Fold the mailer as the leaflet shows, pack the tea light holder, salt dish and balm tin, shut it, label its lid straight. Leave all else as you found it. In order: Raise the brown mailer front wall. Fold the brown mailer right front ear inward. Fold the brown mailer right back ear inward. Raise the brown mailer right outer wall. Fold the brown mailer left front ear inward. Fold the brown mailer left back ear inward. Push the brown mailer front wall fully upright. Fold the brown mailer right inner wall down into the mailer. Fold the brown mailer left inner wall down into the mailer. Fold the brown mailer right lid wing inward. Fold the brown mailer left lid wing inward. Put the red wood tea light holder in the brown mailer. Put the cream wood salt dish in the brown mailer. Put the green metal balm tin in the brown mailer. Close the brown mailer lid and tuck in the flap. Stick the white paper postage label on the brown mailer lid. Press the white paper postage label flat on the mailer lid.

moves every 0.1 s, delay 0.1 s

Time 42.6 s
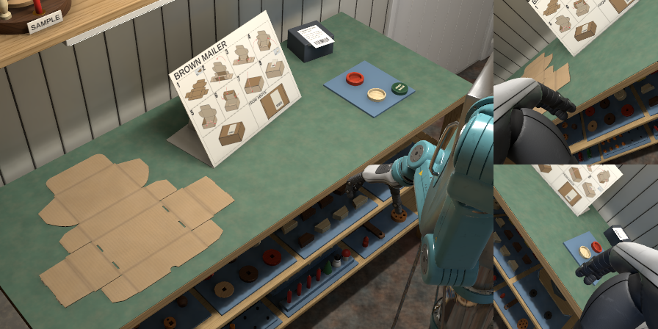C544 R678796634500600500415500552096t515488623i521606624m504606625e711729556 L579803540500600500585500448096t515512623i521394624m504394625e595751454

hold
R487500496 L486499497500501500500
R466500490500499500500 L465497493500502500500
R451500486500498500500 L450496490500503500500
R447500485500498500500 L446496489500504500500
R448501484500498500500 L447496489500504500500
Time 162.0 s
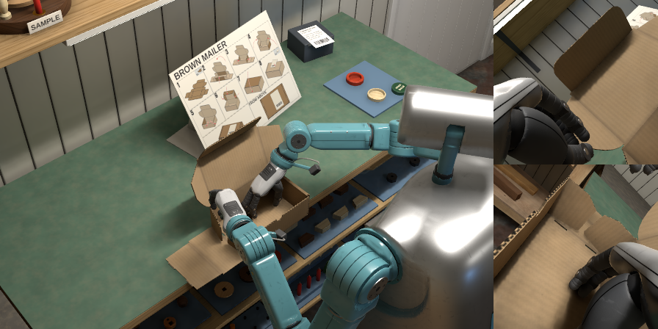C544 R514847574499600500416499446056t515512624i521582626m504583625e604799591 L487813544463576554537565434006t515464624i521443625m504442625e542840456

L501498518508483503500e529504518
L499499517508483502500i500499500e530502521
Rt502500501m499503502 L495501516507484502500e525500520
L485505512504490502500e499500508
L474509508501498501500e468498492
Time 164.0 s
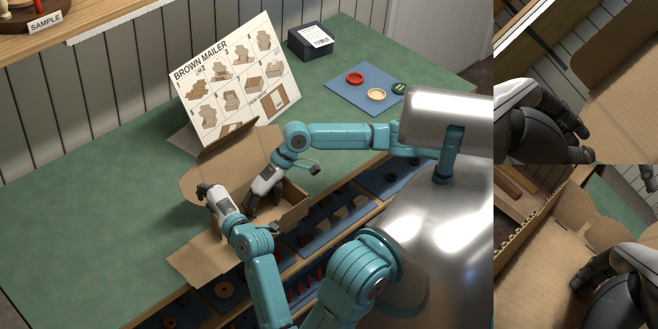C544 R514847574499600500416499446056t515511624i521583626m504582626e604799591 L482811546455566560540575448009t515465624i521441626m504441625e533837447

L507497494
hold
Ri501502500
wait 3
Rt501500500i501501500 L498502502
hold
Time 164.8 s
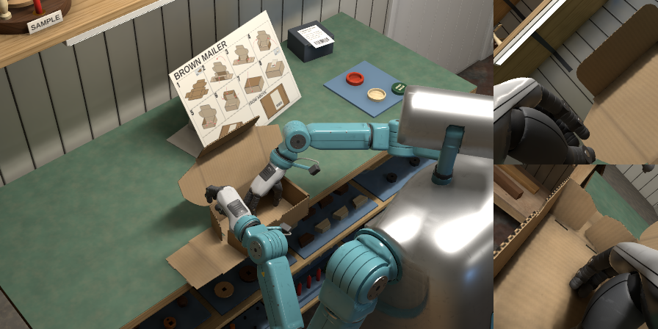C544 R514847574500600501416500446056t515512625i521583625m504582625e603799590 L484810544454566559541575448009t515465624i521441626m504441625e535837446

hold
hold
Le505502503
Rt501500500 Le516505511
Ri501500501 Le525507517
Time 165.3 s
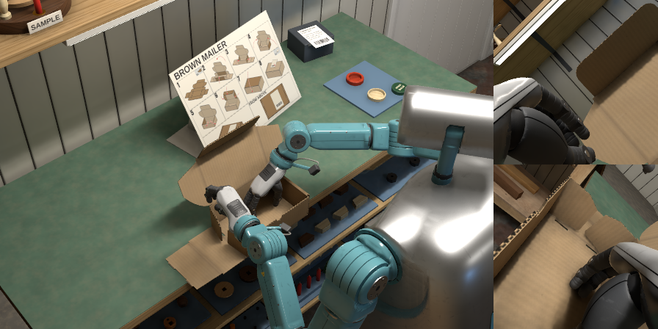C544 R514847574500600501416500446056t515511625i521583625m504582625e603799590 L484810544454566559541575448009t515465624i521441626m504441625e538838448

Le527507520
Le527506522
Le525504522
hold
Rm500504501
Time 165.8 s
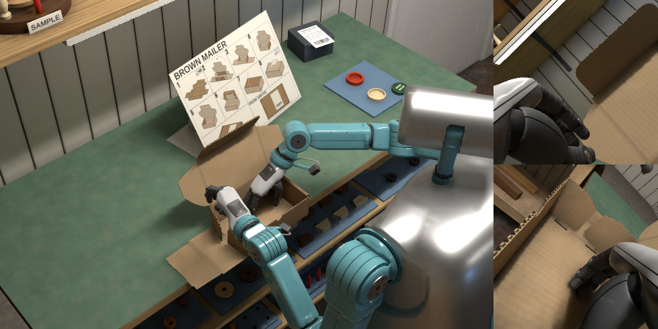C544 R514847574499600500416500446057t515511625i521583626m504583625e604799590 L484810544454567559541575447009t515465624i521441626m504441625e550841458

hold
Rt501500500
Ri500499500
L499502500499502499500t500503500i500497499m500497500
L498504495496507499500t500509500i500492499m500491500
Rt501500500 L496505489492513498500t500514500i500487500m500486500
L496506486490516498500t500517500i500483500m500486500e449485460
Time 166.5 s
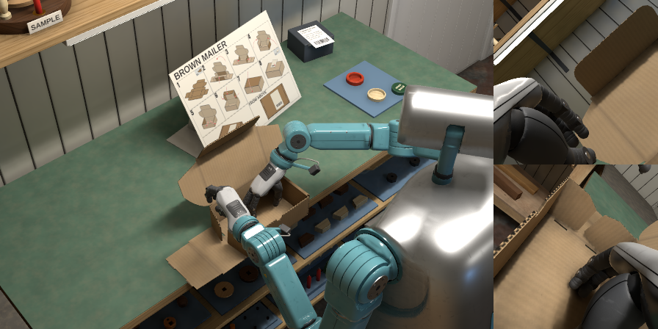C544 R514847574499600500416500446057t515511624i521583625m504583625e604799590 L484811543459569559538572442020t515471624i521436625m504435625e541839451

L497505487490517498500t500516500i500484500m500484500
Rt501501500m500504502 L497506487490516497500
L496505487491516497500
L497506487491517498500
L497506487490517498500
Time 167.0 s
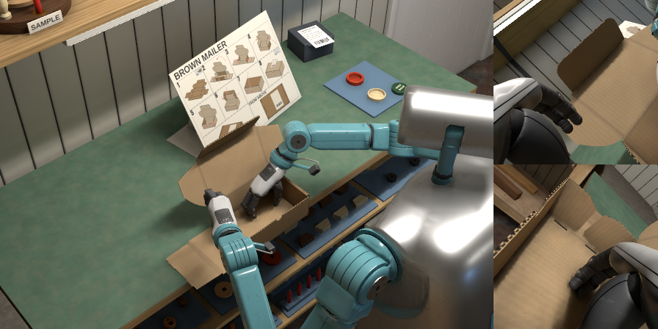C544 R514847574499600500416500446057t515511624i521583625m504582625e604799591 L484814535479581555520559422056t515489624i521418625m504417625e519827432

L497506488490516497500
R504517501t501502500 L497506488490516497500
Ri499499500 L497506488490516497500
Rt500502500 L496507489490516498500
L496508489491516498500
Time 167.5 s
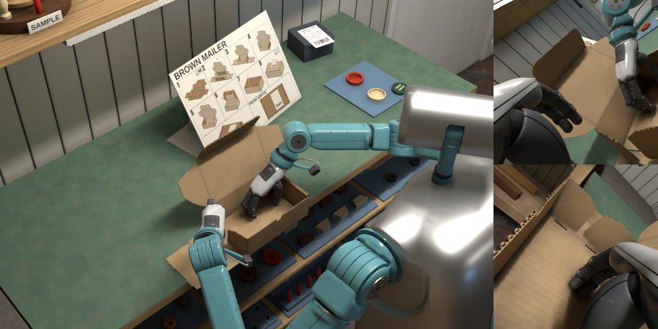C544 R514847574499600501416499446057t515510624i521582625m504582625e604799591 L484817527497590543496543410057t515489624i521418625m504417625e507813426

L496509489492514498500
L497511489497504498500
Rt501503501m501505502 L497513489503493499500
L497515488507487499500
L496516488509484500500
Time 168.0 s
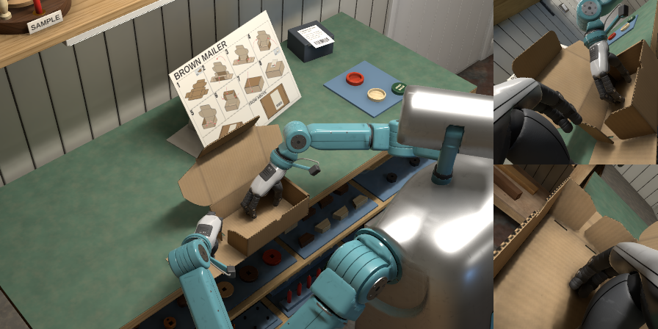C544 R514847574499600501416500446057t515511624i521583625m504582625e604799591 L483822520503592539491540409057t515489624i521418625m504417625e511814421

L496517489509483500500
L496518489508483500500
Ri500498500 L496519489508484500500
Rt500503500 L496521490509485501500
L495528493509488501500
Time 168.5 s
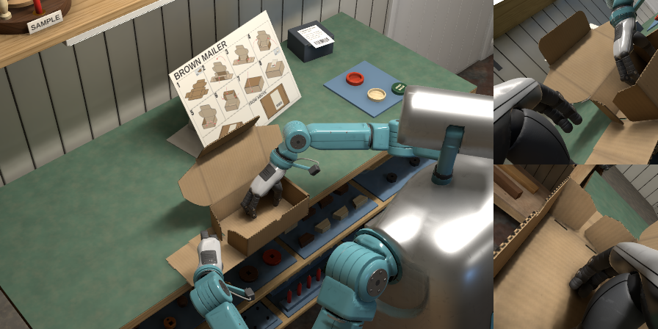C544 R514847574500600501416500446056t515511625i521583625m504582625e604799591 L481831514488584553517554418057t515489624i521418625m504417625e534824416

L494535497509491501500e537515507
L492538503508496502500e525514513
L492534508507499502500e513512515
L494520507
Rt500503499 L497508503
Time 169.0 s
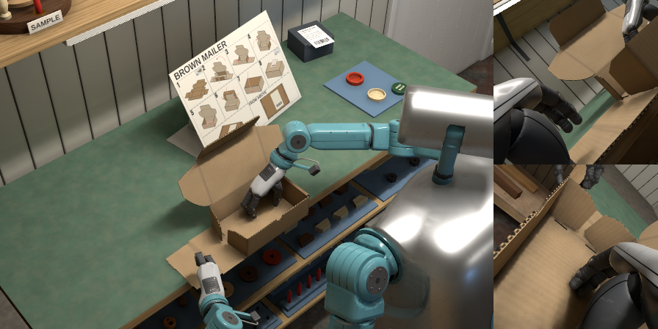C544 R514847574500600501416500446057t515511625i521583625m504582625e604799590 L478847515480575563523566429057t515489624i521418625m504417625e545831422

L499501501500500500500
Ri499498501
hold
L497501502
Ri499498500 L490501509500500501500
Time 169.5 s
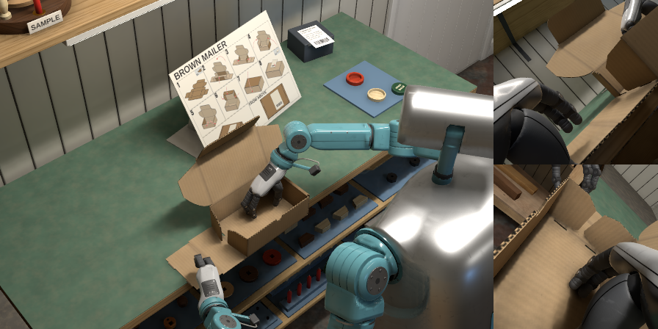C544 R514847574499600500416499446056t515511624i521582626m504582625e604799591 L478847515480575563523567429057t515489624i521418625m504417625e545831422

L484498516
Rt500503501 L487486514498503500500
Rm500505501 L493473509496508499500
Ri499497500 L500467509494513499500
R503518501 L505468513493516499500
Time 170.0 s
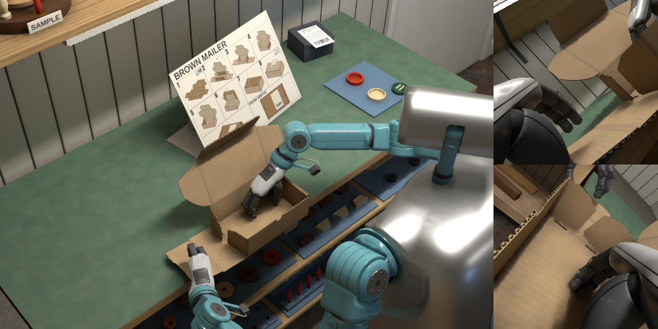C544 R514847574499600501416500446056t515512624i521582626m504582625e604799590 L473839520485577562517564425058t516490624i521418625m504417625e530828423

L507469515493517499500
R504518501 L508469516493518499500t498498500
L512472520493519500500t498497500
Rm501505501 L516475522493519500500
Rt500502500 L518477523493518500500t499497500
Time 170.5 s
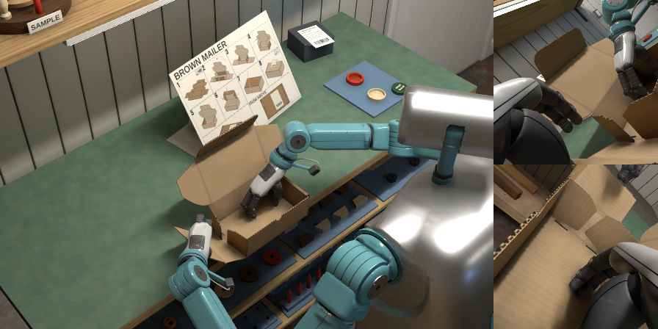C544 R514847574499600501416500446056t515512625i521582625m504582625e604799590 L479824529504585553492553416058t514490624i521418625m504417625e509817429

L519478524493517501500t500497500
Ri500497500 L521481526493514501500
L524486528494511502500
L525490529495508502500t501497500
L526494530496505501500
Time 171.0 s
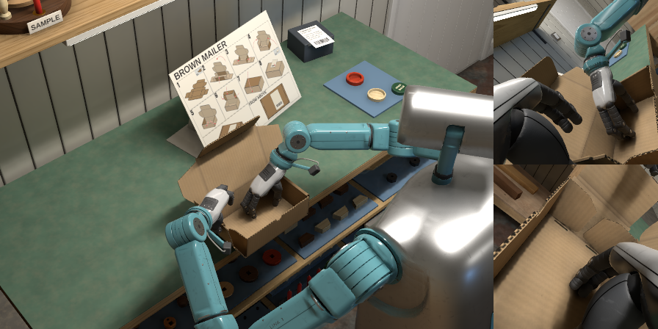C544 R514847574500600501416500446056t515511624i521582625m504583625e603799590 L491814541514591540469542415057t514489624i521418625m504417625e497811445

Ri501497500m501504502 L526499529497502501500
L525504527498501501500
L519506520
Rt500502500 L510505511t501498500
Ri500498500m500504502 L496502497500499500500
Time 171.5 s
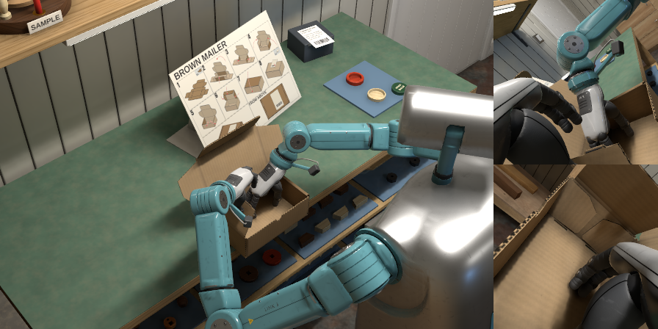C544 R514847574499600501416500446056t515511624i521582625m505583625e603799590 L503814554513593535465537414058t514490624i521418625m504417625e497812456

L481499484500498500500
L469497473500497499500
L463497467500496499500
Rm499504502 L461499463501493499500t501500500e502493464
L462501462501490500500e506495461
